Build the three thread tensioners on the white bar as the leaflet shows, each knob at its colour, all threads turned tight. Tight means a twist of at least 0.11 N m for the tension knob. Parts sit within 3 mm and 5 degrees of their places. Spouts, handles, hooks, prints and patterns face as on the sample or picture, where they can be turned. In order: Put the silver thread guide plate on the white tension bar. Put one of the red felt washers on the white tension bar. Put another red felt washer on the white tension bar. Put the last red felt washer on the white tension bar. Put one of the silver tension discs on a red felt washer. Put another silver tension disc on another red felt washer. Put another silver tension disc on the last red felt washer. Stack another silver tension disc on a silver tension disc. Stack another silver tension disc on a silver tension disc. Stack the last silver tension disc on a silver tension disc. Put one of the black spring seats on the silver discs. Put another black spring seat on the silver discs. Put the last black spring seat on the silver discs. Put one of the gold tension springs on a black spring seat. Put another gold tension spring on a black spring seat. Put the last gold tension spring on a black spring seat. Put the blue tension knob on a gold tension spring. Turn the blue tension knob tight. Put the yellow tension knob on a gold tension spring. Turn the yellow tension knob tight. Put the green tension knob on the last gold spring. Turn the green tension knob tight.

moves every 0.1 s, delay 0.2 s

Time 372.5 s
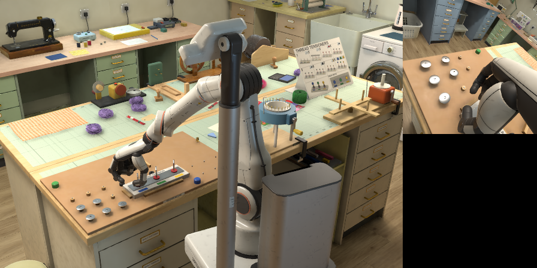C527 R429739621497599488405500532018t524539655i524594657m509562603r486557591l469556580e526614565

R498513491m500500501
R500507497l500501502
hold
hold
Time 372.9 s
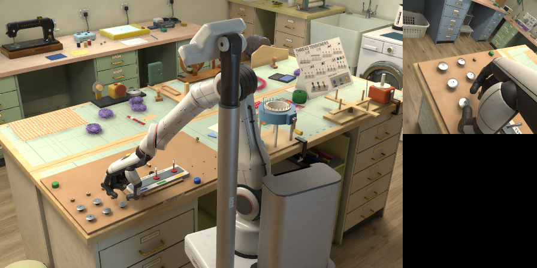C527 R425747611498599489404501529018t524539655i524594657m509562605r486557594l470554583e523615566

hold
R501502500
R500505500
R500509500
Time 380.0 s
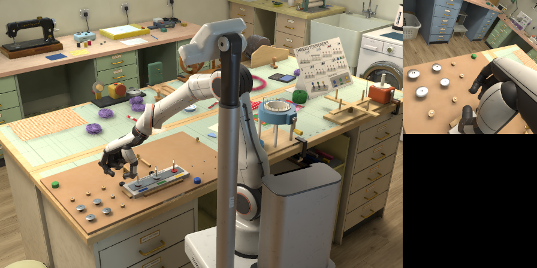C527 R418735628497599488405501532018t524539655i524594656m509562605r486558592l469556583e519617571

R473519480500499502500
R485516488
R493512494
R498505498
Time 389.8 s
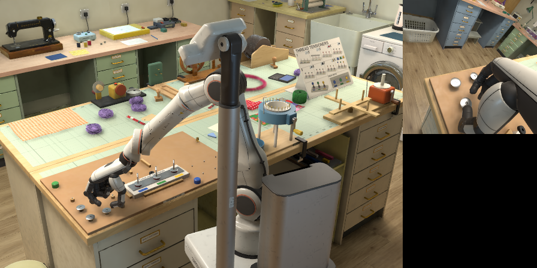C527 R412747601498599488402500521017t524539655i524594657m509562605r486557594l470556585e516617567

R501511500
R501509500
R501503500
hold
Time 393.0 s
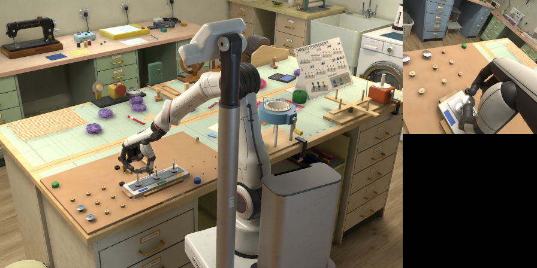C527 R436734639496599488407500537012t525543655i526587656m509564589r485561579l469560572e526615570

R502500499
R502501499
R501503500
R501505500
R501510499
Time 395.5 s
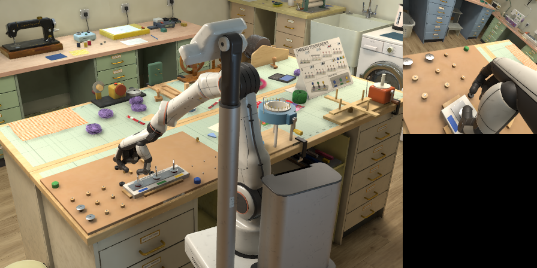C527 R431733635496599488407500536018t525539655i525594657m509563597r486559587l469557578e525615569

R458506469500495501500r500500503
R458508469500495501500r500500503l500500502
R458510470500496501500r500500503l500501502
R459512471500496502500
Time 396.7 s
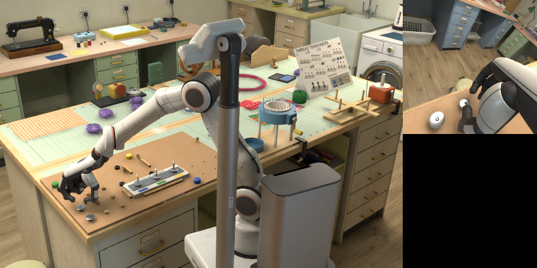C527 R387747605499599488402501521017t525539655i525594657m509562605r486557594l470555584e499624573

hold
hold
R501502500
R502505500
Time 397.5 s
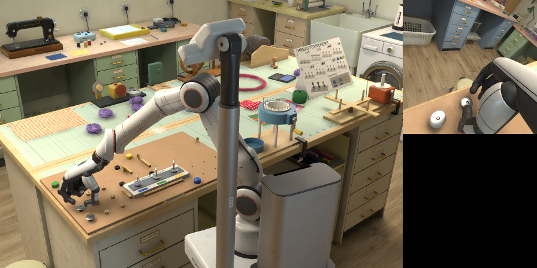C527 R387750605498599488402500521017t525539655i525594657m509562605r486557594l470555584e498625574

hold
R501499500
hold
hold
Rt500503500i500497500
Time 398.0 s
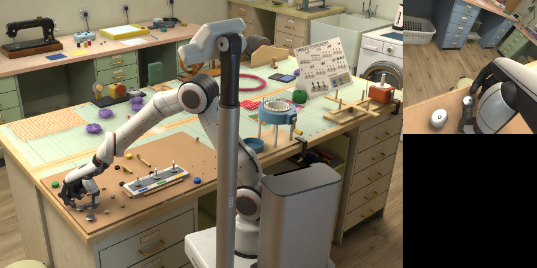C527 R387752605498599488402500521017t525539655i525594657m509562605r486557594l470555584e497626574

Rt500505500i500495500
Ri500495500
Rt500503500i501495500
Rt500497500i500498500
Rt500501498i501496498m500500499r500500499
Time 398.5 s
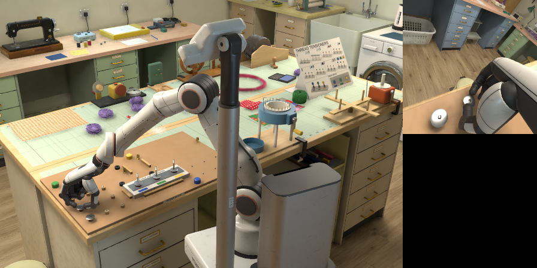C527 R387752605498599488402500521011t525543655i525589657m509562605r486557594l470555584e497626574

Rt500506497i501494496m500500495r500500496l501501497
Rt501511496i502490495l501501496
Ri501490496m500500495r500500496l501501496
R501495500t501507498i501493498m500500496r500500496l501501496
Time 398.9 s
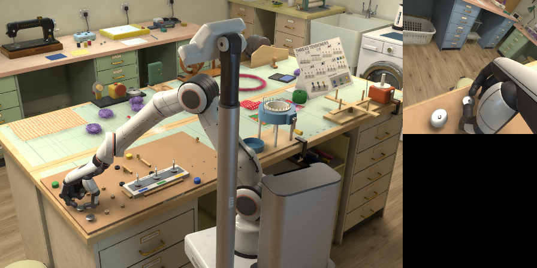C527 R387752605498599488402500521011t524542654i525587656m509562602r486557591l470556582e497626574

R502490500t500505499i500496499m500500496r500501496
R505482502m500500496r500501496l500501497
R511475506m500500496r500501496l500501497
R521473514500501500500m500500496r500501496l500501497
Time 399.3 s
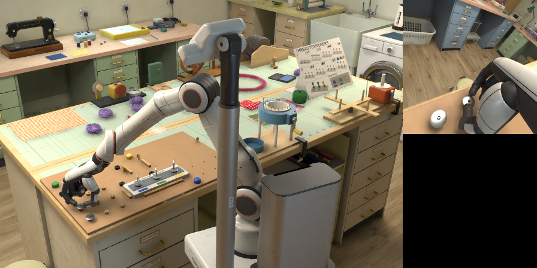C527 R388750605498599488402500521011t525543655i525587657m509562596r486558586l470557578e498625574

R530474521500502500500t500505498i501495498m500500496r500501496l500501497
R538479526500503500500t500506497i501494497m500501497
R543483530500503500500t500507497i501493497m500502498r499502498l500501498
R545487531499503499500t501508496i502492496
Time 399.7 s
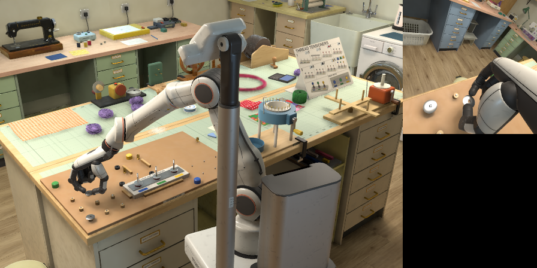C527 R397739612496599488403499523011t524543655i525587657m509562591r486559581l469559574e507620572

R546488532499503498500t501509496i502491496r499502499
R546490532500503499500t501510496
R546491532500503499500
R546493531500503498500i501490495m500500499
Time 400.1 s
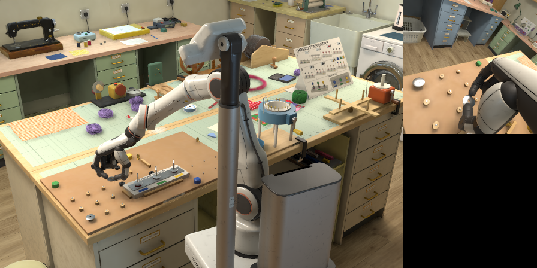C527 R414733624496599488404499528012t525543655i525587657m509564590r485561580l469559572e518617570

R546494532500503498500
R546497532500503499500
R546500532500503499500
R539504527500503499500
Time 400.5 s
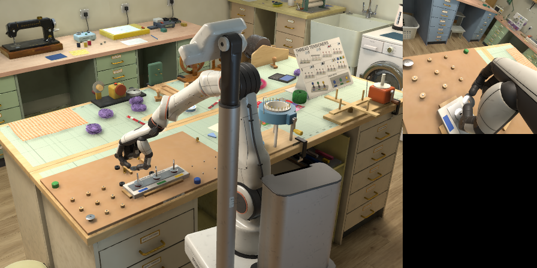C527 R435730640495599488406499533012t525543655i525587657m509564589r485561580l469559572e526615570

R532508522500503499500
R520510514
R511509507t500509496i501492496
R505505502i502491496
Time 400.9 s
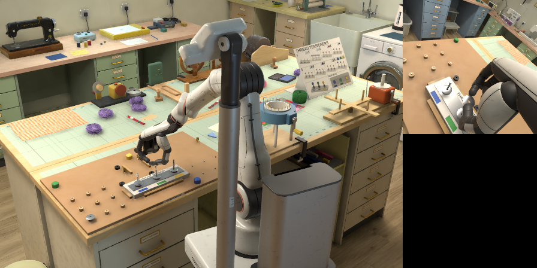C527 R450731650494599488407499537012t525543655i525587657m509564589r485561580l469559572e529615572

R502501500t500507497i501494497
Rt500504498i501496498
R500499499500500499500
hold
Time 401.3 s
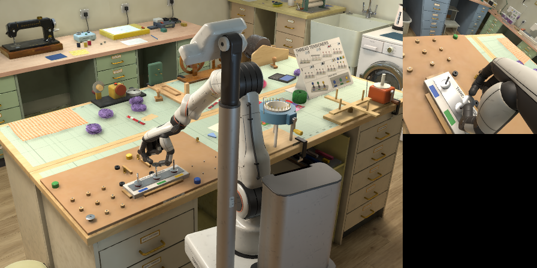C527 R453734652495599488407500537012t524543655i525587657m509564589r485561580l469559572e528615574

hold
R501500500
R501501500
R501503500
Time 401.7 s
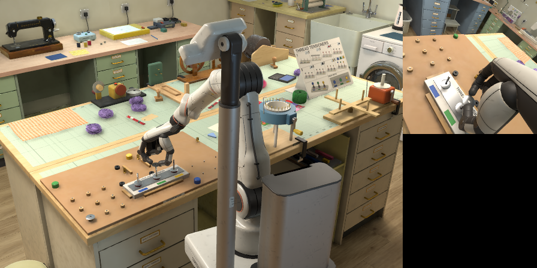C527 R452734652496599488407500537012t524542655i525587657m509564589r485561580l469559572e528616574

R501505500
R501510500
R502514500
R502520499
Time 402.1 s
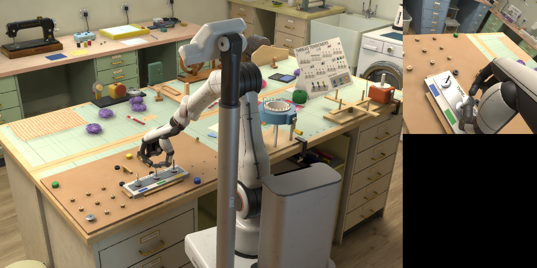C527 R452736653496599488407500537012t524542655i525587657m509564589r485561580l469559572e528616575

R501523499
R501519499t500505498i500495498m500500501
R501510499t501506498i501494498
R501503500t500507497i501493497
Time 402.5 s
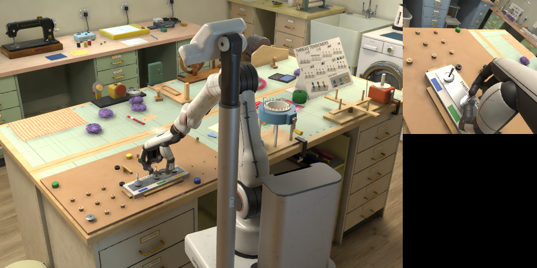C527 R453745652496599488407501537012t524543655i525587657m509564589r485561580l469559572e526617579

Rt500504498i501495498
hold
hold
R501499499t500502499i500498499
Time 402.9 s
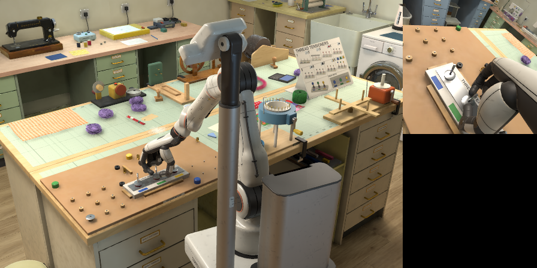C527 R453747653496599488407500537012t524542654i525587657m509564589r485561580l469559572e525618581

R501497499t500501500i499500500
R501493499t500499500i500501500
R500487499t500498500i500502500
R498476496500501500500t500497500i500503500m500500501r500500501l500500501
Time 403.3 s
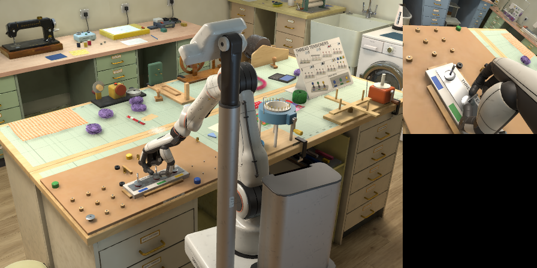C527 R453746652496599488407501537012t524542654i525587657m509564589r485561580l469559572e525618580

R494467491500502500500t500496500i499506500m500499507r500500504l500499502
R485468481500504500500t500498500m500497510r500499506l501497507
R476476471500507500500m500498511r501495507l501498504
R470486463500509500500m499499508r500497508l501498507
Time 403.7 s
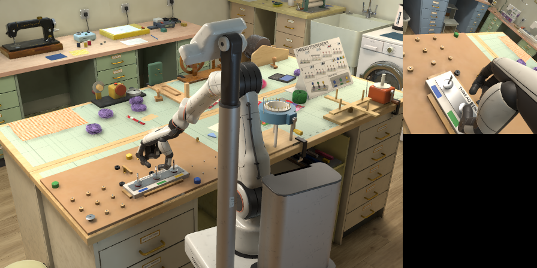C527 R450735650495599488408500539018t524539654i524592657m509563594r485561582l468559574e528616574

R468494460500509500500t500501500r500499506l501499506
R469501461500509501500m500501502r500501504l501499505
R471505465500508501500m500501501r500500502
R475506470500507501500l500500501
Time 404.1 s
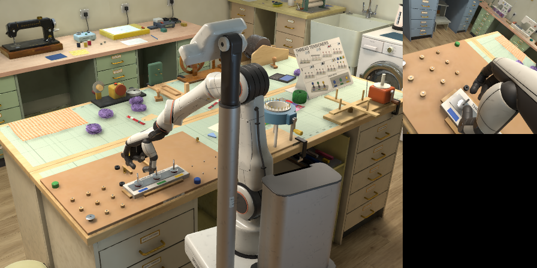C527 R439730636495599489413501550018t524539654i524594657m509561604r486557591l469556582e531613563

R478505474499507501500m500500501r500500501
R482504477499506501500
R483504478500505500500
R483505478500505500500
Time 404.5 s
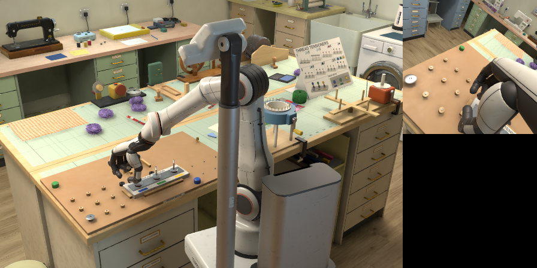C527 R426733622493599490420500560017t524539654i524594657m509562605r486557593l469556584e530613560

R484504480499505501500
R484504480499505501500
R484504480500505501500
R483505479500505501500
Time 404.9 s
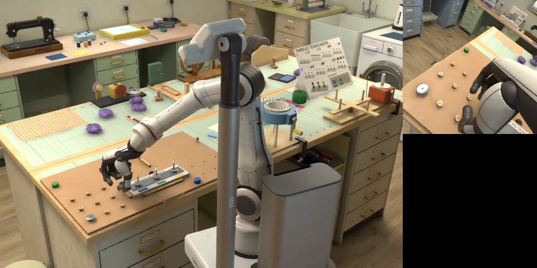C527 R419735613493599490424501565017t524539654i524594657m509562605r486557594l469556584e528613559

R481506476500506501500
R480506475500506500500
R478508474500506500500
R477513472500507501500
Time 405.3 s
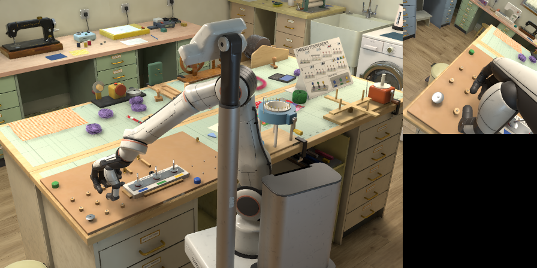C527 R410738602491599491430500571017t524539654i524594657m509562605r486557594l469556584e523614559

R479517474499507501500
R486516483
R494512492500502500500
R499505498
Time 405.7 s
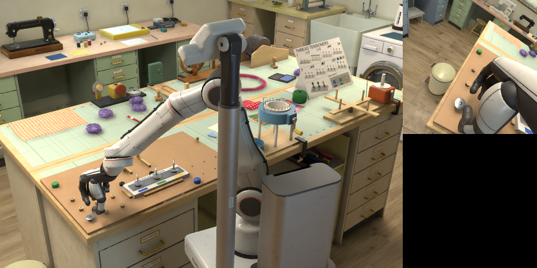C527 R400745591491599492437501578017t524539654i524594657m509562605r486557594l469556584e513616558

hold
hold
R502502500
R502506500
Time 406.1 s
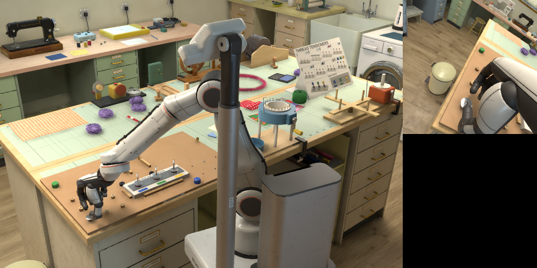C527 R399747590491599492438500578017t524539654i524594657m509562605r486557594l469556584e509618558

R501509500
R501511501
R501508501
R501504500
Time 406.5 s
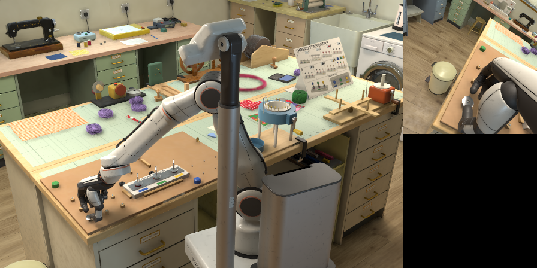C527 R399750590491599492438500578017t524539654i524594657m509562605r486557594l469556584e508618559

hold
hold
hold
Rt500504500i501494499
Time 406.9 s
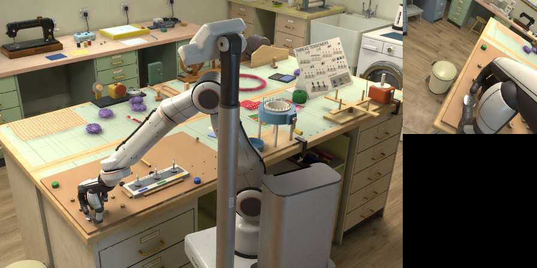C527 R399752590491599492438500578017t524539654i524594657m509562605r486557594l469556584e506619559

hold
Rt500504500i501495500
Ri500495500
Rt500499499i500498499l501500500
Rt501503498i501495497m500500497r500500497l501500498
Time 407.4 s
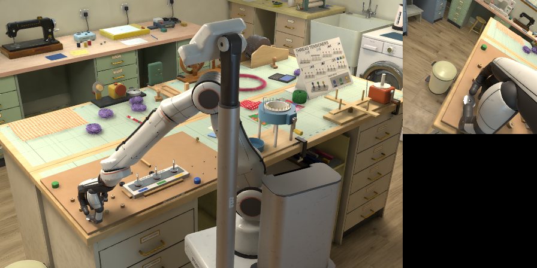C527 R399752590491599492438500578012t524543655i525590657m509562605r486557594l469556584e506619559

Rt501507497i502492496m500499495r500500496l501501496
Rt501508497r500500496
R501497500t500510497i501490496m500500495r500500496l501501496
R501494500t501510497m500500495r500500496l501501497
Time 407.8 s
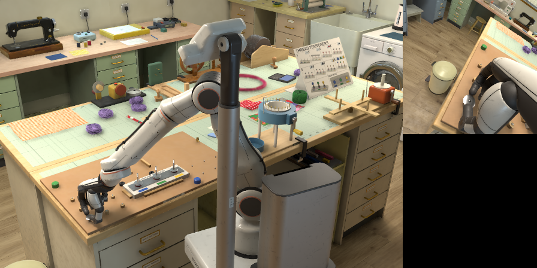C527 R399752590491599492438500578011t525542654i525589656m509561601r486557590l470556581e506619559

R503487502m500500496r500501496l500501497
R506479505m500500496r500501496l500501497
R513473513m500500496r500501496l500501497
R521475522m500500496r499501496l500501497
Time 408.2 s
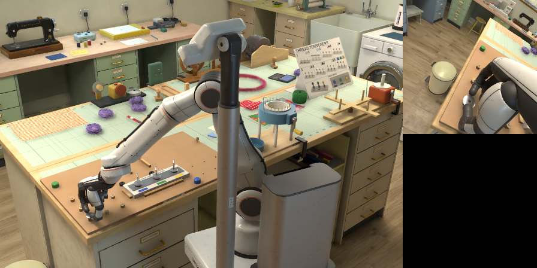C527 R400749591491599492438500578011t525542655i525588656m509561596r486558585l470558577e508618559

R528479529m500501497r499501497l500501497
R533484535
R537487538m500502498r500502498
R538489539
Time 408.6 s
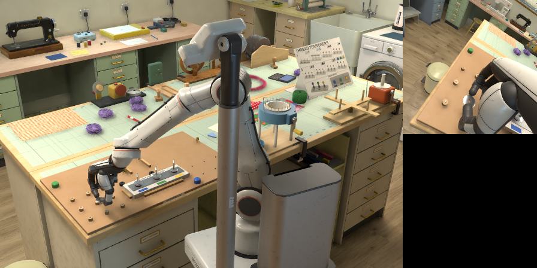C527 R409739601491599492438500578012t525542655i525588656m509562591r486559581l469559573e520615559

R537489539
R537489539
R537489539
R538490539
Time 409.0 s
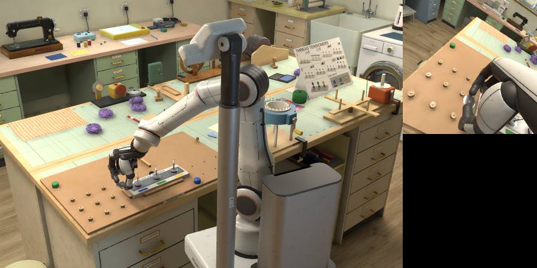C527 R423734616490599492438500578012t525542655i525588656m509563589r486560580l469559572e530613558

R536492538
R536494538
R536496538
R538498539
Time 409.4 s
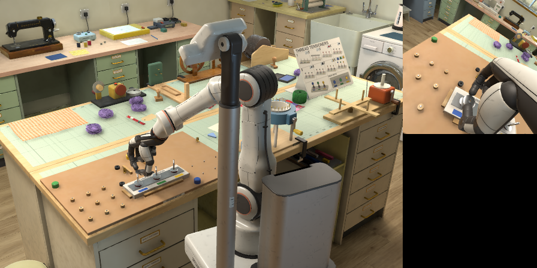C527 R441730635490599492438500578012t525542655i525588656m509563589r486561580l469559572e536613556

R538500539
R538501540
R536503538
R531506532
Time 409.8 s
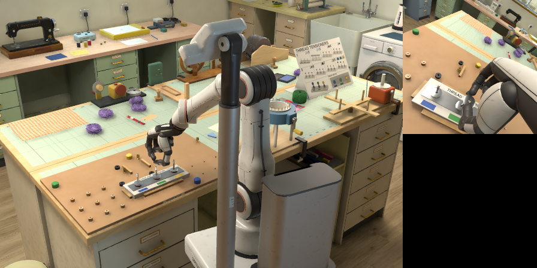C527 R454729650490599492438500578012t525542655i525588656m509563589r486561580l469559572e535613558

R523508523
R514509513
R507507506
R503504501
